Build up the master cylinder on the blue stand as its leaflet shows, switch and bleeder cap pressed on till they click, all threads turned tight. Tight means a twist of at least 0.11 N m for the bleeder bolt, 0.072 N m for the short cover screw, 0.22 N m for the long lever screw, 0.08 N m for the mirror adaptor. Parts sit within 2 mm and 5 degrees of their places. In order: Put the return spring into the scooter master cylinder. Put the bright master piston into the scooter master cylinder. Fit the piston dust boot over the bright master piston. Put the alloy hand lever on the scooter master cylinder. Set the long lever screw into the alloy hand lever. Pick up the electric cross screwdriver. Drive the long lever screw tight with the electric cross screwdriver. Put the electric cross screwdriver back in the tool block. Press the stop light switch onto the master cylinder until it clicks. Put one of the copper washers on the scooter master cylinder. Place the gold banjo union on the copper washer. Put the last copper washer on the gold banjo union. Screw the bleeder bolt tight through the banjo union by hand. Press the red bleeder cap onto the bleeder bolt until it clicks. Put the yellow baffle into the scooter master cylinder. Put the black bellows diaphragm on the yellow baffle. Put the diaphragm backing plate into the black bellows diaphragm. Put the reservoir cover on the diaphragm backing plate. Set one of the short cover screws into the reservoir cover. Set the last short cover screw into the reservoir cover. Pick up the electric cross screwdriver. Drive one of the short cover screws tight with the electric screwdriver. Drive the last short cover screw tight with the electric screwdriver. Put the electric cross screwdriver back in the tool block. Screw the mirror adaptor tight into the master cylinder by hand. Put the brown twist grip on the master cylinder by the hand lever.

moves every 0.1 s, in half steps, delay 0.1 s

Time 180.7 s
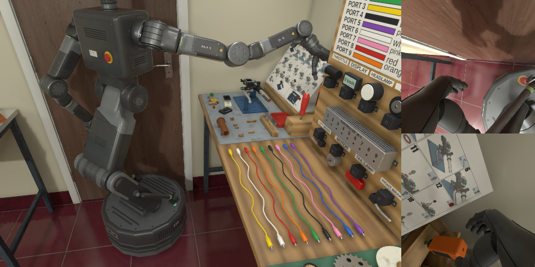C531 R633595527506587451599501514060t515509625i521584626m504584626r488585622l473587609e534570524 L346734570538583459571445455096t515512623i521394624m504394625r487393622l472396602e326612544

hold
R499498503
hold
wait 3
R500500504
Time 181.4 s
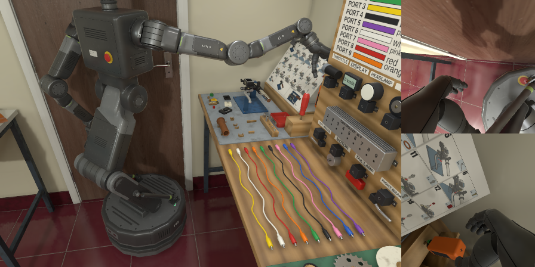C531 R633594527506587451599501514060t515509625i521584626m504584626r488585622l473587609e534570524 L346734570538583459571445455096t515512623i521394624m504394625r487393622l472396602e326612544

hold
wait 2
Ri500501500m500499499
Rt500495500i498507500m500488496r500494499l500498500
Rt500488500i496514500m501469480r500473488l502482500
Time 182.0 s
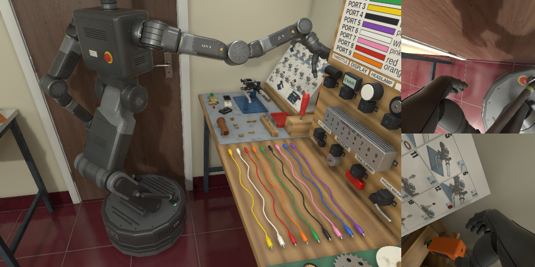C531 R633594527506587451599501514061t515508625i520586626m504581624r488583621l473586609e534570524 L346734570538583459571445455096t515512623i521394624m504394625r487393622l472396602e326612544

Rt500482499i495518498m502464462r501460469l505460486
Rt500484498i496514497m502474459r502465455l507455462
Ri498507498r502484459l504473456
Rr501496477l501494467
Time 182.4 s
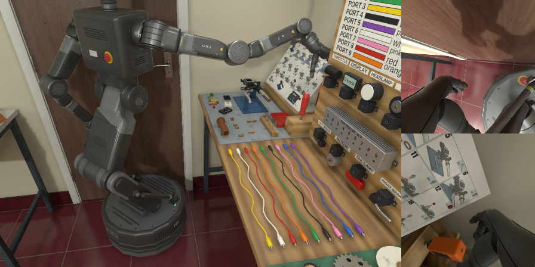C531 R633594527506587451599501514070t514489623i515605624m506544580r490540576l479537575e534570524 L346734570538583459571445455096t515512623i521394624m504394625r487393622l472396602e326612544

Rm500500494
Rr500500498
Rr500500498l500500498
hold
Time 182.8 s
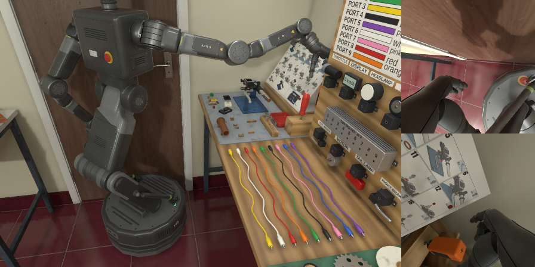C531 R633594527506587451599501514072t515488623i515605624m506544575r490540566l478539560e534570524 L346734570538583459571445455096t515512623i521394624m504394625r487393622l472396602e326612544

R495500507500498500500t501508502i500491502
R471506519504492503500t501514502i500486502
R442516531507482505500t500516501i500484501
R413526546511472508500t500512500i500488500
R398534555514464511500t500510500i500489500
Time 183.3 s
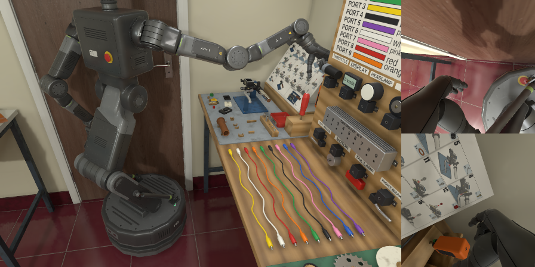C531 R626597531508588454598502522048t515503625i515589625m506544574r490540566l478539560e531582518 L346734570538583459571445455096t515512623i521394624m504394625r487393622l472396602e326612544

R391538563515456513500t500512500i500488500
R392538565515452513500t500512500i500488500
R394540569517450512500t500510500i500489500
R396540570516448510500t500509500i500495500
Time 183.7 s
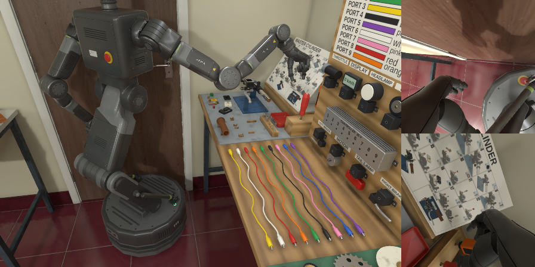C531 R605604543514593466587505549028t515517625i515575625m506544574r490540566l478539560e522598510 L346734570538583459571445455096t515512623i521394624m504394625r487393622l472396602e326612544

R397542572515446508500t500499500i500499500
R397542572516444505500t501507498i501489498m500500499r500501499l501500499
R396542574515442504500t500502500i500498500m500501500r500501500l501500500
R400542572513442500500t500506499i500495499m500500499
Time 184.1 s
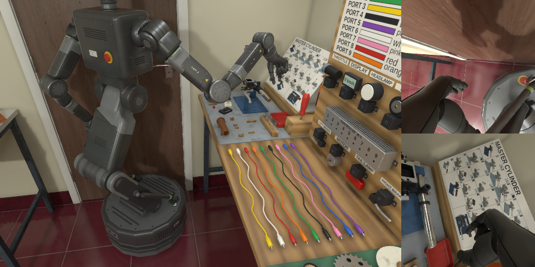C531 R586612557520596482563501577017t516523624i516566625m506543574r490540565l479539559e511609506 L346734570538583459571445455096t515512623i521394624m504394625r487393622l472396602e326612544

R399544575512440496500t500514497i501488497m500500497r500500498l500501498
R399546575513440494500t500501500i499500500m500500501r500500501l500501500
R402544576512440492500t500496501i499506501l500500501e445538492
R402546578511440490500m500500502e448534495
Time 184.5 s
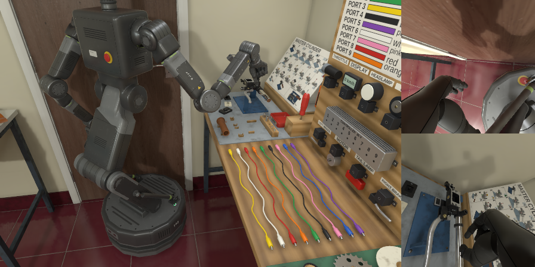C531 R566621571527596499528493596008t515530623i516562624m506544573r490540565l479540559e501617503 L346734570538583459571445455096t515512623i521394624m504394625r487393622l472396602e326612544

R404544577510442488500e453528495
R404546577510442484500e459524494
R406546576508442480500e464520496
R407548578507442479500e471516501
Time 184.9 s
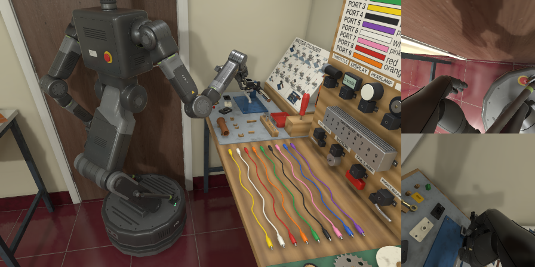C531 R547630586533593517488486598017t515524624i515569625m506544574r490541566l479539560e493622502 L346734570538583459571445455096t515512623i521394624m504394625r487393622l472396602e326612544

R408546580506444477500e479512506
R411548580505444475500e481510512
R415548580504448471500e487510518
R420546578504450471500e490508525
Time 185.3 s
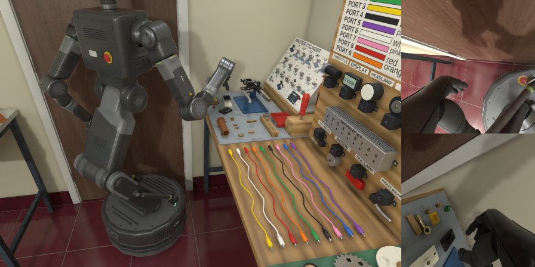C531 R529639602538586534450488586017t515524624i515569625m506544574r490541566l479539560e489624505 L346734570538583459571445455096t515512623i521394624m504394625r487393622l472396602e326612544

R435540571503458474500
R449534559502466477500
R465526546501478484500
R477518534501484488500
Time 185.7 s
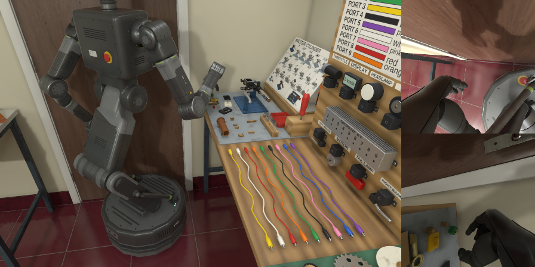C531 R517646615542578546428498569017t515524624i515569625m506544574r490541566l479539560e488625510 L346734570538583459571445455096t515512623i521394624m504394625r487393622l472396602e326612544

R491508518
hold
hold
hold
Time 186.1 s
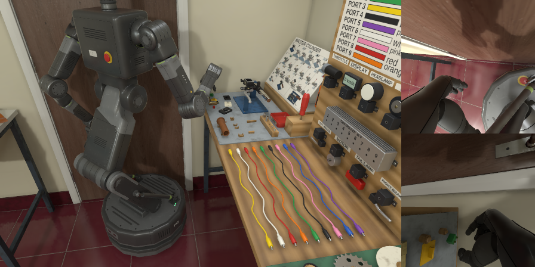C531 R515648618542576549424500565017t515524624i515569625m506544574r490541566l479539560e489625511 L346734570538583459571445455096t515512623i521394624m504394625r487393622l472396602e326612544

R501500502
hold
R503502501
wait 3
R501514502
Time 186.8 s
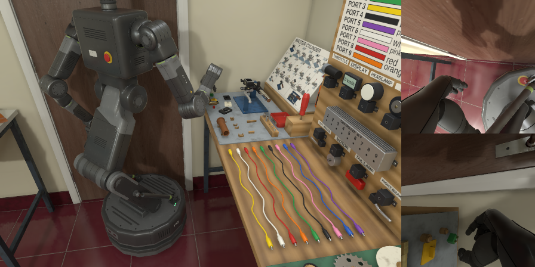C531 R515648618542576548424500565017t515524624i515569625m506544574r490541566l479539560e489625511 L346734570538583459571445455096t515512623i521394624m504394625r487393622l472396602e326612544

R502528504500498500500
R502534504
R501526502
R501520502
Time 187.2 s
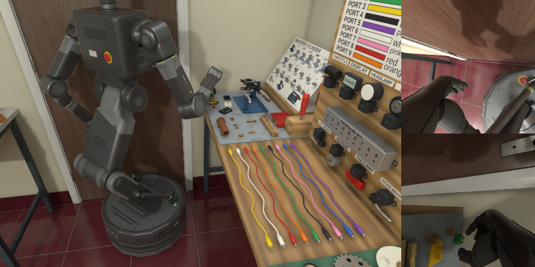C531 R515653618542576549424500565017t515524624i515569625m506544574r490541566l479539560e488625511 L346734570538583459571445455096t515512623i521394624m504394625r487393622l472396602e326612544

R501516502
R501510502
hold
hold
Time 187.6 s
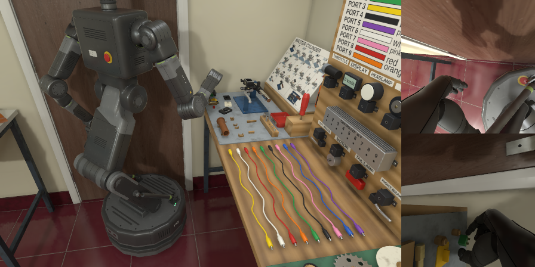C531 R515656618542576549424500565017t515524624i515569625m506544574r490541566l479539560e488625511 L346734570538583459571445455096t515512623i521394624m504394625r487393622l472396602e326612544

hold
Rt500505500i500496500
hold
Rt500505500
Rt500504500i500496500
Rt500504500
Ri500496500
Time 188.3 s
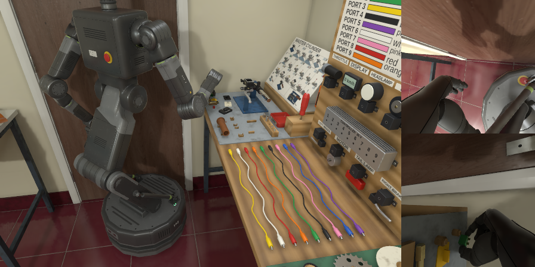C531 R515656618542576549424500565009t515530624i515564625m506543574r490541566l479539560e488625511 L346734570538583459571445455096t515512623i521394624m504394625r487393622l472396602e326612544

Ri500498499
Rt500508497i501491497m500500498r500500498l500500498
Rt501515495i502486495m500500497r500500497
Rt501516494i502485495m500500497r500500497l501500497
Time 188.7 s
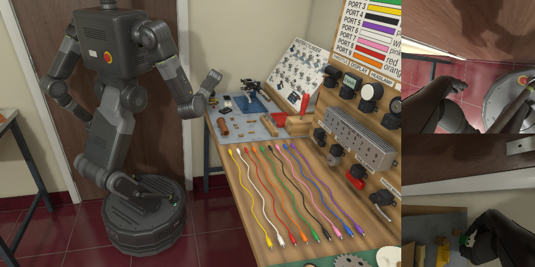C531 R515656618542576549424500565007t515531624i515563625m506544574r490541566l479539560e488625511 L346734570538583459571445455096t515512623i521394624m504394625r487393622l472396602e326612544

Rm500500497r500500497
Rt501515495m500500497r500500497l501501497
Ri502484495m500500497r500500497
Rm500500497r500500497l500500498
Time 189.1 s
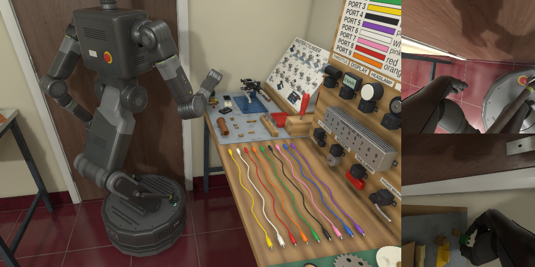C531 R515656618542576549424500565005t515533624i515562625m507544569r490540562l479540556e488625511 L346734570538583459571445455096t515512623i521394624m504394625r487393622l472396602e326612544

Rm500500497r500500497l500500498
hold
Ri503485495m500500497r500501497l500501498
R499496503
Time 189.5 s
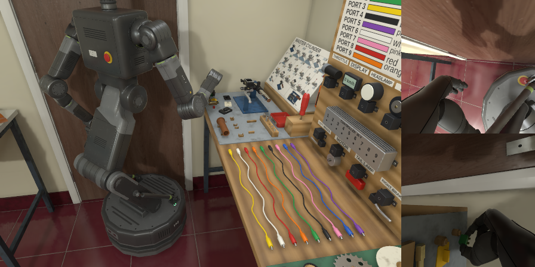C531 R515656618542576549424500565006t515533624i515562625m507544566r490541558l479540553e488625511 L346734570538583459571445455096t515512623i521394624m504394625r487393622l472396602e326612544

R500486500
R503474496500504500500m500501498r499501499l500501499e496502497
R507466479499512503500e490502485
R513468458496524504500e480506470
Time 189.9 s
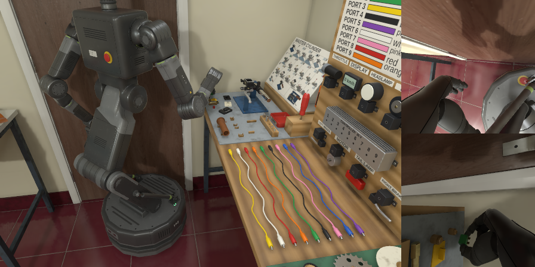C531 R516652617543577548426500567006t515533624i516562625m507545563r490542556l478541551e487626510 L346734570538583459571445455096t515512623i521394624m504394625r487393622l472396602e326612544

R521472431495540507500e462508452
R525482411495554507500e441512445
R527492402498562505500e420514444
R529502401498564501500t503514496r500501499e409514452
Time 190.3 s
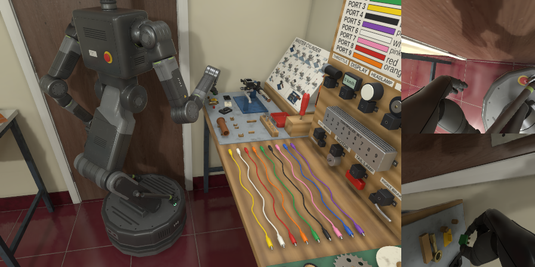C531 R520648603551580533446499584006t515533624i516562625m507545563r490542556l478542551e481627503 L346734570538583459571445455096t515512623i521394624m504394625r487393622l472396602e326612544

R529512410499558498500e407510462
R524520423498548496500e413506474
R518530446500532496500e435502481
R512532470500518496500e465498479
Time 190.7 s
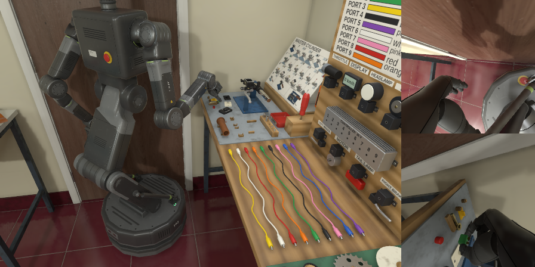C531 R526651584560579512481499598006t516533624i516562625m507545563r490543556l478542551e462629494 L346734570538583459571445455096t515512623i521394624m504394625r487393622l472396602e326612544

R505528488499508498500e494494479
R501520497e506492481
R501512502e505494488
Re501498493
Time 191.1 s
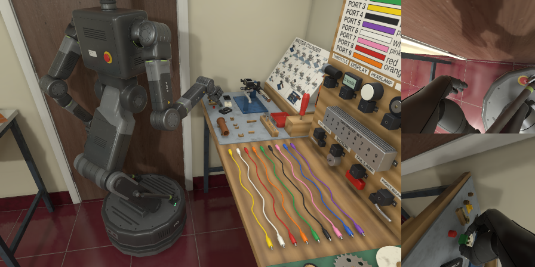C531 R526656582561579509485500599006t516533624i516562625m507545563r490543556l478542551e462628491 L346734570538583459571445455096t515512623i521394624m504394625r487393622l472396602e326612544

hold
hold
R501500502t501507498i501492498
Rt500499500i500499500
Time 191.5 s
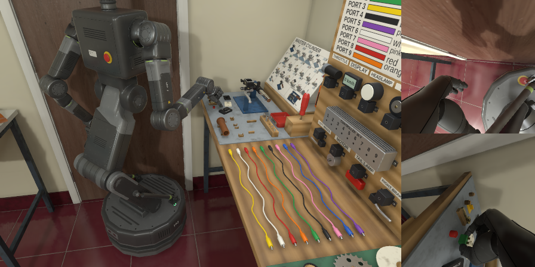C531 R526656582561579510485500599006t516532624i516562625m507545563r490543556l478542551e462628491 L346734570538583459571445455096t515512623i521394624m504394625r487393622l472396602e326612544

Ri500501500
Rt500499500i500502500
Rt500499500i500502500
Rt500498500i500503500
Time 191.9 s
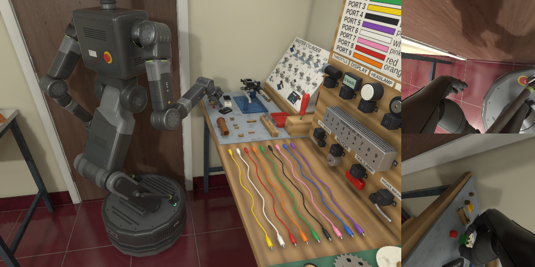C531 R526656582561579510485500599010t516530624i516565625m507545563r490543556l478542551e462628491 L346734570538583459571445455096t515512623i521394624m504394625r487393622l472396602e326612544

Rt500497500
Rt500496500m500499504r500498502l500499502
Rt499497500i499501500m500498507r500498506l500499503
Ri499501500m500499508r500499505l501497504
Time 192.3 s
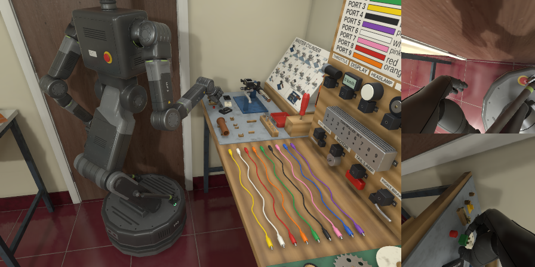C531 R526656582561579510485500599014t516527624i516567625m507544566r490541558l478541553e462628491 L346734570538583459571445455096t515512623i521394624m504394625r487393622l472396602e326612544

R501494502t499499500m500500506r500500503l501499505
R501484502m500500502r500500502
R501472502m499500502r500500502l500500503
R501466502m499500502r500500502
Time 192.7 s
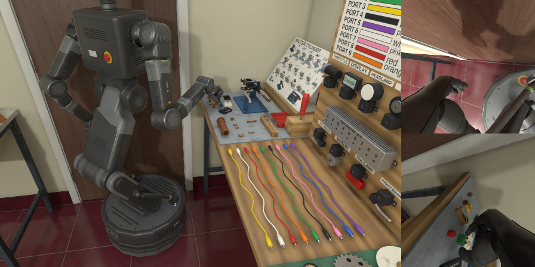C531 R526654582561579510485500599015t515526624i515568625m507543571r490541562l479540557e462628491 L346734570538583459571445455096t515512623i521394624m504394625r487393622l472396602e326612544

R501470502r500500502l500500502
R501482502m500500502r500500502
Rr500500502
hold
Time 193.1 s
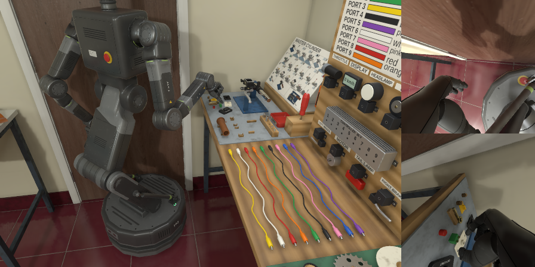C531 R526649582561579510485500599015t515526624i515568625m506543574r490541565l478539560e464628491 L346734570538583459571445455096t515512623i521394624m504394625r487393622l472396602e326612544

hold
Rt500498501i500502501
Rt500491502i499511502
Rt500478502i499523501
Rt500470499i500530498
Rt500472497i500525496
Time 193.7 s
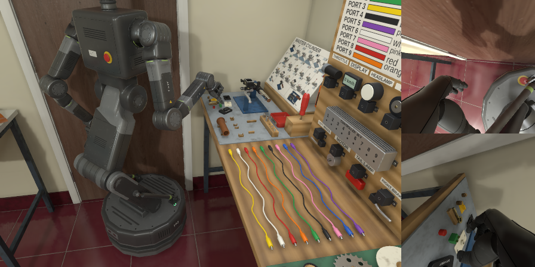C531 R526649582561579510485500599039t515511627i514586627m506543574r490541565l478539560e464628491 L346734570538583459571445455096t515512623i521394624m504394625r487393622l472396602e326612544

Ri501514497
hold
hold
hold
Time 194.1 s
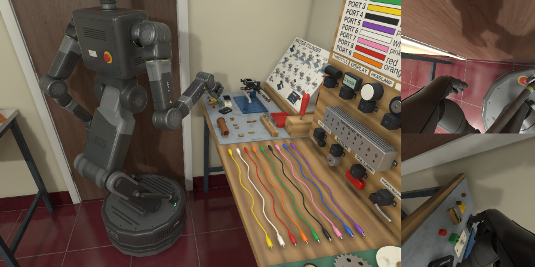C531 R526649582561579510485500599071t515488623i515606624m506543574r490541565l478539560e464628491 L346734570538583459571445455096t515512623i521394624m504394625r487393622l472396602e326612544

R509500504496500524500t500505501i500495501
R514500506492500547500t500510501i500490501
R520498508491500554500t500513501i500489501
R514500506493498544500t500511498i500487495
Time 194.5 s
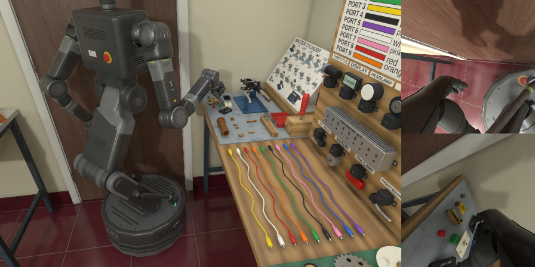C531 R527650583541591506485500599056t515498624i515596625m506543574r490541565l478539560e474627496 L346734570538583459571445455096t515512623i521394624m504394625r487393622l472396602e326612544

R508500503496498524500t500511492i500487488
R501498502t500512484i500487483
Rt501510485i501490488
Rt501510490i501490495
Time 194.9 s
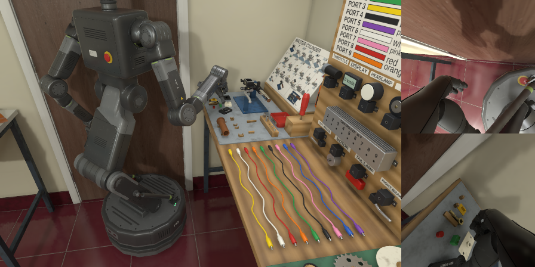C531 R528650583531595505484500599032t516514610i516578609m506543574r490541565l478539560e478627498 L346734570538583459571445455096t515512623i521394624m504394625r487393622l472396602e326612544

Rt501508496i501497499
Rt500503499i500496500
Rt500504499
Ri500497500
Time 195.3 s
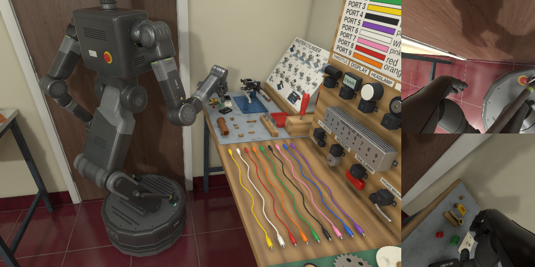C531 R528650583531595505484500599022t516520607i517572608m506543574r490541565l478539560e478627498 L346734570538583459571445455096t515512623i521394624m504394625r487393622l472396602e326612544

hold
R501500502t500499500i501497499m500500499l501500499
R500512500t500499500i500500499m500501500l501500500
R498528501500502500500t500501501i500501500
R497534499e479506499
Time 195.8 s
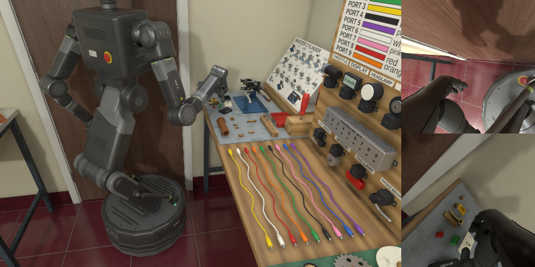C531 R528651583531595505484500599020t516522606i517570607m506544574r490541565l479539559e477627497 L346734570538583459571445455096t515512623i521394624m504394625r487393622l472396602e326612544

R498530501
R499522503
R499516503
R501510502
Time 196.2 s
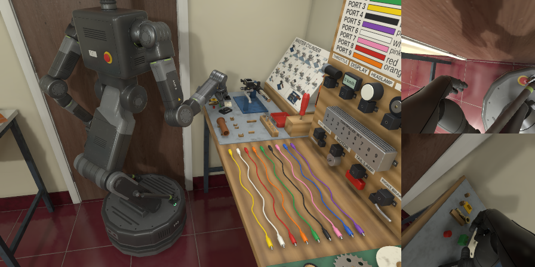C531 R527657583532595505485500599019t516523607i517571608m506544574r490541566l479539560e475628497 L346734570538583459571445455096t515512623i521394624m504394625r487393622l472396602e326612544

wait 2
R501500502
hold
Rt501504499i500495500
Rt501505499
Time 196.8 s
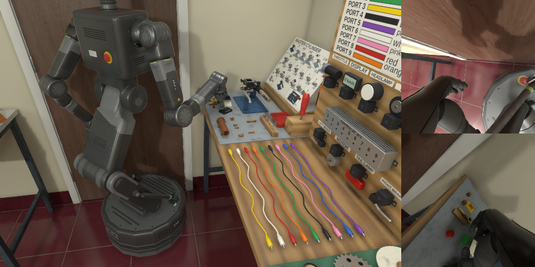C531 R528658583532595505485500599019t516524607i517571608m506544574r490541566l479539560e475628497 L346734570538583459571445455096t515512623i521394624m504394625r487393622l472396602e326612544

Ri501495500
Ri501495500
Rt500501500i500495500
Rt500502500i500495500
